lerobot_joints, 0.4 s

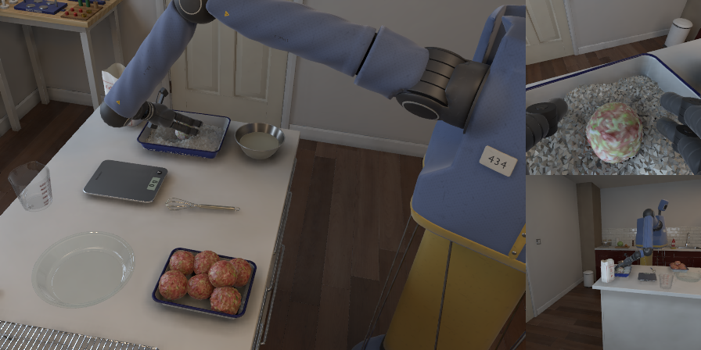R joints -44 110 -38 74 -72 29 -18, 18 -1023 977, -82 7 -56, 9 100 0, 101, tips 0 -62 176, 15 61 178, -15 61 178. Torso joints 805. Base. Camera 1088 -60 1890, -67 -40 -62, -55 83 6
{"j1.pos": -43.9, "j2.pos": 110.2, "j3.pos": -38.2, "j4.pos": 74.2, "j5.pos": -71.9, "j6.pos": 29.5, "j7.pos": -17.6, "grip.pos": 66, "thumb_x.pos": 0.0, "thumb_y.pos": -62.2, "thumb_z.pos": 176.4, "index_x.pos": 15.2, "index_y.pos": 61.2, "index_z.pos": 178.3, "middle_x.pos": -15.2, "middle_y.pos": 60.9, "middle_z.pos": 178.1, "t1.pos": 805.2, "forward.pos": 0.0, "left.pos": 0.0, "turn_left.pos": 0.0}

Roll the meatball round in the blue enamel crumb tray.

{"j1.pos": -50.7, "j2.pos": 108.3, "j3.pos": -30.8, "j4.pos": 72.0, "j5.pos": -72.4, "j6.pos": 28.8, "j7.pos": -17.0, "grip.pos": 45, "thumb_x.pos": 0.0, "thumb_y.pos": -47.5, "thumb_z.pos": 176.5, "index_x.pos": 15.2, "index_y.pos": 41.2, "index_z.pos": 178.3, "middle_x.pos": -15.2, "middle_y.pos": 40.1, "middle_z.pos": 178.0, "t1.pos": 805.2, "forward.pos": 0.0, "left.pos": 0.0, "turn_left.pos": 0.0}
